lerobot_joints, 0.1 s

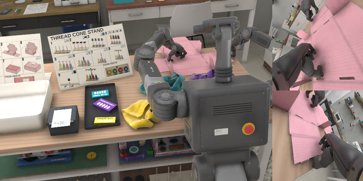R joints 109 44 -89 65 105 -48 -43, 741 -264 6, 29 -6 -95, 57 81 12, 30, tips 15 15 108, 16 78 107, 6 44 74, -10 40 66, -21 39 59. L joints 114 11 -100 42 122 -55 -52, 746 34 0, 17 5 -98, -32 95 -1, 29, tips 16 -16 107, 16 -77 107, 6 -44 74, -10 -40 66, -22 -39 60. Torso joints 103. Base. Camera -812 390 856, 83 -5 -56, -10 -99 -5
{"right_j1.pos": 109.2, "right_j2.pos": 43.8, "right_j3.pos": -88.9, "right_j4.pos": 65.3, "right_j5.pos": 105.1, "right_j6.pos": -48.3, "right_j7.pos": -43.1, "right_grip.pos": 32, "right_thumb_x.pos": 15.2, "right_thumb_y.pos": 15.2, "right_thumb_z.pos": 107.6, "right_index_x.pos": 16.0, "right_index_y.pos": 77.6, "right_index_z.pos": 107.5, "right_middle_x.pos": 6.2, "right_middle_y.pos": 43.5, "right_middle_z.pos": 74.5, "right_ring_x.pos": -9.9, "right_ring_y.pos": 39.9, "right_ring_z.pos": 65.8, "right_little_x.pos": -21.4, "right_little_y.pos": 39.0, "right_little_z.pos": 59.4, "left_j1.pos": 113.8, "left_j2.pos": 10.7, "left_j3.pos": -99.9, "left_j4.pos": 41.5, "left_j5.pos": 121.7, "left_j6.pos": -55.4, "left_j7.pos": -51.6, "left_grip.pos": 31, "left_thumb_x.pos": 15.8, "left_thumb_y.pos": -16.1, "left_thumb_z.pos": 107.0, "left_index_x.pos": 16.0, "left_index_y.pos": -77.0, "left_index_z.pos": 107.3, "left_middle_x.pos": 6.0, "left_middle_y.pos": -43.9, "left_middle_z.pos": 74.4, "left_ring_x.pos": -9.9, "left_ring_y.pos": -40.2, "left_ring_z.pos": 66.1, "left_little_x.pos": -21.7, "left_little_y.pos": -39.2, "left_little_z.pos": 60.0, "t1.pos": 102.9, "forward.pos": 0.0, "left.pos": 0.0, "turn_left.pos": 0.0}

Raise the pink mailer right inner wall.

{"right_j1.pos": 110.1, "right_j2.pos": 43.9, "right_j3.pos": -88.4, "right_j4.pos": 65.7, "right_j5.pos": 105.1, "right_j6.pos": -48.8, "right_j7.pos": -42.4, "right_grip.pos": 30, "right_thumb_x.pos": 16.5, "right_thumb_y.pos": 16.2, "right_thumb_z.pos": 107.1, "right_index_x.pos": 16.2, "right_index_y.pos": 77.4, "right_index_z.pos": 107.8, "right_middle_x.pos": 6.2, "right_middle_y.pos": 43.5, "right_middle_z.pos": 74.6, "right_ring_x.pos": -10.0, "right_ring_y.pos": 40.2, "right_ring_z.pos": 65.7, "right_little_x.pos": -21.0, "right_little_y.pos": 39.1, "right_little_z.pos": 59.4, "left_j1.pos": 113.4, "left_j2.pos": 10.6, "left_j3.pos": -100.2, "left_j4.pos": 41.5, "left_j5.pos": 121.5, "left_j6.pos": -55.3, "left_j7.pos": -51.7, "left_grip.pos": 35, "left_thumb_x.pos": 15.9, "left_thumb_y.pos": -14.8, "left_thumb_z.pos": 107.6, "left_index_x.pos": 15.0, "left_index_y.pos": -81.8, "left_index_z.pos": 109.4, "left_middle_x.pos": 6.0, "left_middle_y.pos": -43.9, "left_middle_z.pos": 74.8, "left_ring_x.pos": -9.9, "left_ring_y.pos": -40.9, "left_ring_z.pos": 65.9, "left_little_x.pos": -21.5, "left_little_y.pos": -39.2, "left_little_z.pos": 60.1, "t1.pos": 102.4, "forward.pos": 0.1, "left.pos": 0.0, "turn_left.pos": 0.0}
